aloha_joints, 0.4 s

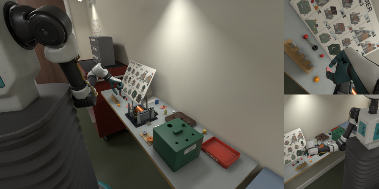R joints 17 2 82 -36 -90 51, 455 -349 900, -23 -12 -97, 51 -86 -2, 5, tips 15 33 124, 16 61 125, 6 43 74, -10 40 66, -21 39 60. Torso joints 455. Base. Camera -482 -367 1333, 88 -16 -44, -19 -98 -3
[0.298, 0.028, 1.429, -0.634, -1.568, 0.888, 0.05, 0.015, 0.033, 0.124, 0.016, 0.061, 0.125, 0.006, 0.043, 0.074, -0.010, 0.040, 0.066, -0.021, 0.039, 0.060, 0.455, 0.000, 0.000, 0.000]

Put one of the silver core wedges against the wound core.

[0.404, -0.025, 1.202, -0.684, -1.525, 1.178, 0.05, 0.015, 0.033, 0.124, 0.015, 0.062, 0.125, 0.007, 0.043, 0.074, -0.010, 0.040, 0.066, -0.021, 0.039, 0.059, 0.455, 0.000, 0.000, 0.001]
